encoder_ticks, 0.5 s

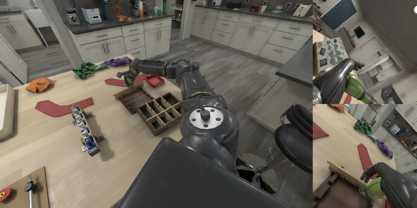R joints 68 64 -78 66 68 -45 28, 581 -530 66, 0 0 -100, 95 -33 0, 16, tips 15 31 124, 24 62 125, 6 62 125, -10 41 66, -22 39 59. L joints 62 26 -22 133 14 -91 128, 506 139 530, 73 -67 8, -68 -74 2, 96, tips 15 12 123, 21 -106 124, 4 -106 125, -13 -107 122, -28 -104 102. Torso joints 461. Base. Head -57 46. Camera 67 -70 585, 37 -58 -73, -84 -54 0
2824,2775,1162,2794,2817,1532,2372,16,15,31,124,24,62,125,6,62,125,-10,41,66,-22,39,59,2755,2345,1797,3559,2203,1013,3499,96,15,12,123,21,-106,124,4,-106,125,-13,-107,122,-28,-104,102,461,0,0,2048,1396,2575

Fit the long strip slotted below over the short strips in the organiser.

2817,2772,1162,2789,2814,1541,2374,0,15,41,125,24,54,126,6,56,125,-10,40,65,-21,39,59,2755,2345,1797,3559,2203,1013,3499,96,15,12,123,21,-106,124,4,-106,125,-13,-107,122,-28,-104,102,461,0,0,2048,1397,2575
